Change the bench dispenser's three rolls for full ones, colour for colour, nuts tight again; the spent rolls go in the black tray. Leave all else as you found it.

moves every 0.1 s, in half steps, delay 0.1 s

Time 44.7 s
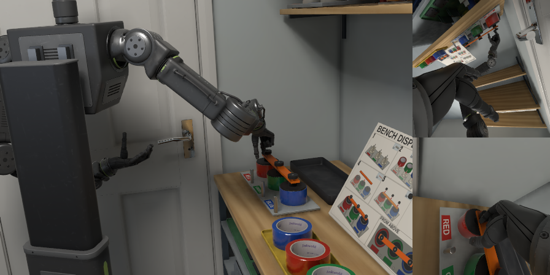C515 R538624643500600500552500585024t513512605i513561604m506536562r492534555l482533550e511569550 L434600622546412516412459525081t513510603i518411604m503410605r489410602l476412586e339594582

R517500495i498510501
R518500499i498511500
R520500504i498511500
R518500505i499512500
R515500508i499512500
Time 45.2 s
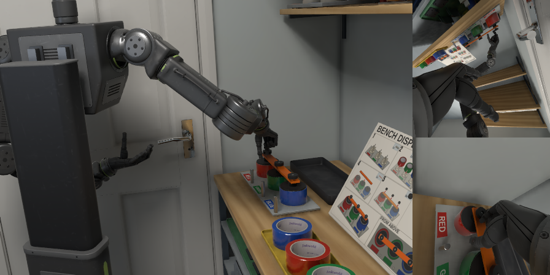C515 R541624641500600500553500585025t513512605i512563605m506536562r492534555l482533550e512568550 L435599622546412516412459525081t513510603i518411604m503410605r489410602l476412586e339594582

R511500512i500512500
R506500516i501510499
R503498519
R502498517i502501500
R502498514i502496501
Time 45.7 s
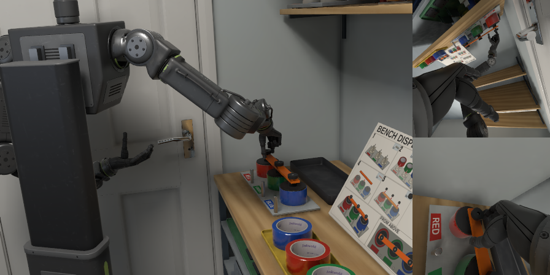C515 R544624643500600500553500585032t513512605i511577604m506536562r492534555l482533550e513568552 L435600622546413516413459525081t513510603i518411604m503410605r489410602l476412586e339594582

R501498513i502493501
R498498513i502492501
R497498514i502492500
R494498514i501492500
R491498514i501492500
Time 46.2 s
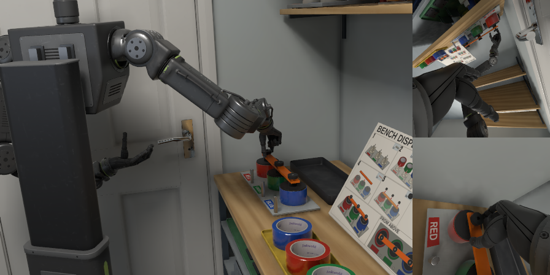C515 R545624646500600500553500585030t513512605i513572605m506536562r492534555l482533550e513569555 L435600622546413516413459525081t513510603i518411604m503410605r489410602l476412586e339594582

R487496512i501492500
R485496511i501492500
R485498511
R484498509i500492500
R483498505i500492499
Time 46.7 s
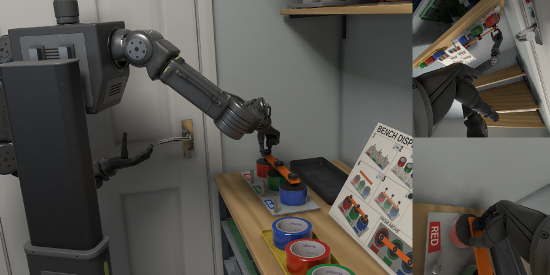C515 R544624649500600500553500585028t513512605i513569606m506536562r492534555l482533550e513570557 L435600623546413516413459525081t513510603i518411604m503410605r489410602l476412586e339594582

R482498501i500492499
R482498498i500493499
R483498496
R486498497
hold
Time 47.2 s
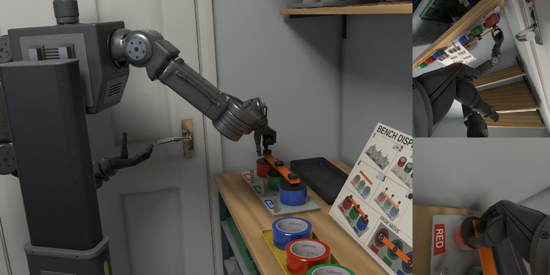C515 R541624651500600500552500585026t513512605i513566605m506536562r492534555l482533550e512571558 L435600623546413516413459525081t513510603i518411604m503410605r489410602l476412586e339594582

Ri499495500
Ri499497500
hold
hold
Ri499498500
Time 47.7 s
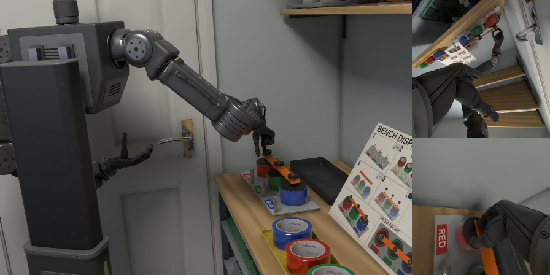C515 R540624651500600500552500585025t513512605i513564605m506536562r492534555l482533550e511571558 L435600623546413516413459525081t513510603i518411604m503410605r489410602l476412586e339594582

R501498499t500502500i499497499
R507498505
R512498508i499496499
R520498506
R522498504i499498500
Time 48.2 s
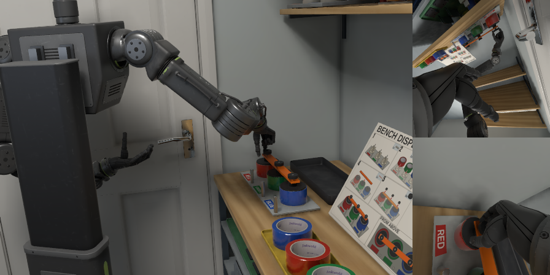C515 R541624651500600500552500585023t513514605i512563605m506536562r492534555l482533550e512572559 L435600623546413516413459525081t513510603i518411604m503410605r489410602l476412586e339594582

R524498502
R517500501
Ri501501501
R503498500i501502501
Ri501502500
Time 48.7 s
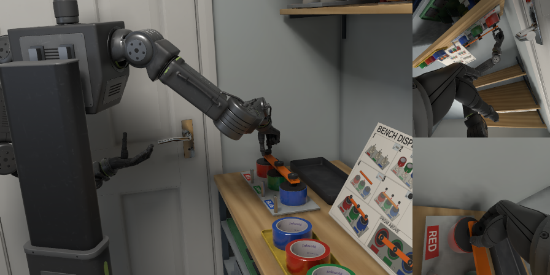C515 R545625652499600500553500585023t513514605i512562605m506536562r492534555l482533550e512571560 L435600622546413516413459525081t513510603i518411604m503410605r489410602l476412586e339594582

Rt500506500i500494500
Rt500511500
Rt500505500
R499498499t500501500i500496500
Rt500506498i501492498
Rt501512497i502487497m500500498r500500498l501500498
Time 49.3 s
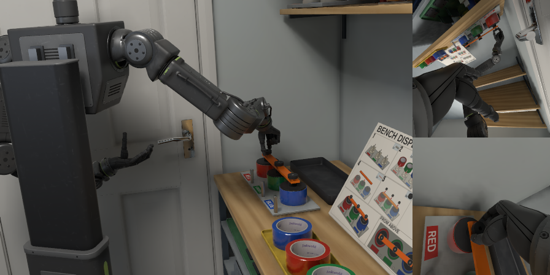C515 R545625652500600500553500585017t513518605i512559606m506536562r492534555l482533550e512571561 L435600622546413516413459525081t513510603i518411604m503410605r489410602l476412586e339594582

Rt501517495i502485495m500500497
Rr500500497
R499496499500496500500t501517496i502485496m500500497l501500498
R499494499500488500500t500516496m500500497r500500498
R499492499500480500500r500500498l501500498
R499490499501470499500m500500497r500500498l500500498
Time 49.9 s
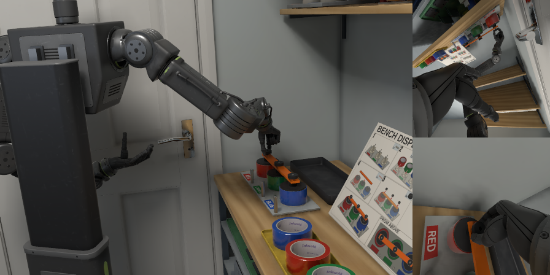C515 R545625652500600500551500586015t514519604i513557605m506536558r492534552l483533547e513571561 L435600622546413516413459525081t513510603i518411604m503410605r489410602l476412586e339594582

R499488499501468499500
R499488499501468499500m500500497r500500498l500500498
R499490499500474500500
R499492499500482500500
R499494499500488500500m500501499r500501498l500501499
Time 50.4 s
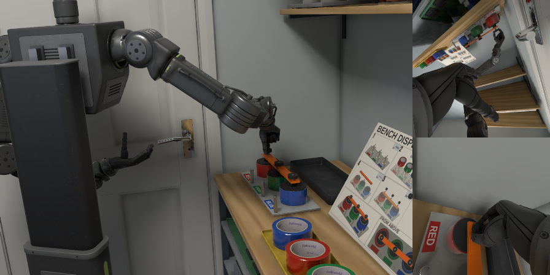C515 R545623652500600500534500594015t513519604i513557606m506536554r492534549l482533544e516566560 L435600622546413516413459525081t513510603i518411604m503410605r489410602l476412586e339594582

hold
hold
hold
hold
R490474495m500501500r499501499l500501499
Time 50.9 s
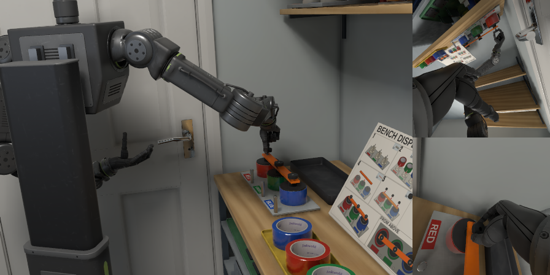C515 R545623652500600500529500596015t513519604i513557606m506537553r492535548l482534543e517565560 L435600622546413516413459525081t513510603i518411604m503410605r489410602l476412586e339594582

R479456489
R447466470500504500500
R413494450500508500500
R387524433500510500500
R373544424500512500500
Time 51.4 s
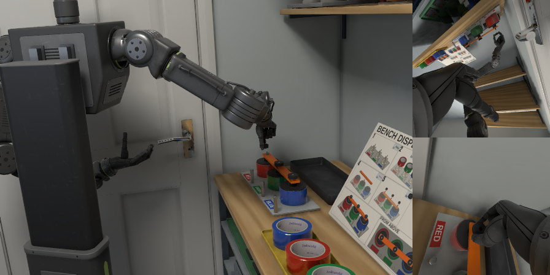C515 R540619649501600500531500595016t512519604i513557606m506538553r491535547l482535543e517563554 L435600623546413516413459525081t513510603i518411604m503410605r489410602l476412586e339594582

R373560424499512501500
R380572429499512501500t503516496i502485495r500501500
R403588442
R430598459
R459596476500502500500
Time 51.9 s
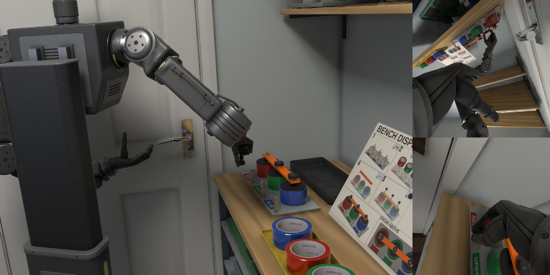C515 R517630636500600500538500593016t513519604i513557605m506538553r491536547l482535542e506571541 L435600622546412516413459525081t513510603i518411604m503410605r489410602l476412586e339594582

R478586488
R490564495
R493546498
R496526498
hold
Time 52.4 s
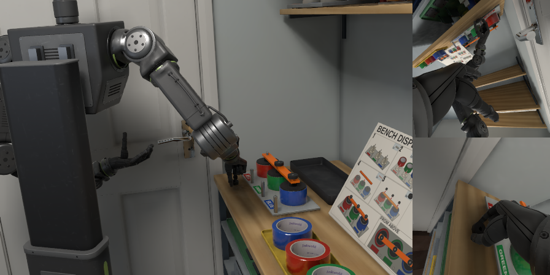C515 R512645633500600500539500592016t514519604i513557605m506538553r491536547l482535542e498578540 L435600622546413516413459525081t513510603i518411604m503410605r489410602l476412586e339594582

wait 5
R500498500
hold
hold
hold
hold
Rt500508498i500493498
Rt500499500i500499500
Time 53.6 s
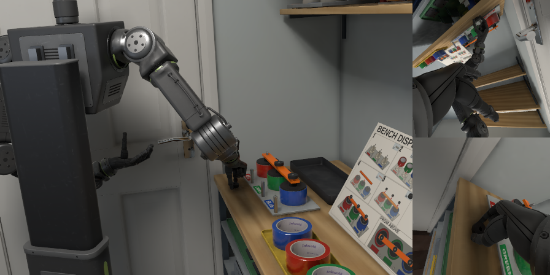C515 R512647633500600500539500592016t514519604i513557605m506538553r491536547l482535542e497578541 L435600622546413516413459525081t513510603i518411604m503410605r489410602l476412586e339594582

R497496500i500501500
R497494500t500499500i501501500
Rt500499500i500502500
R499490499t500501500i500499500
R500470500t500495500i500506500m500500501r500499501l500500501
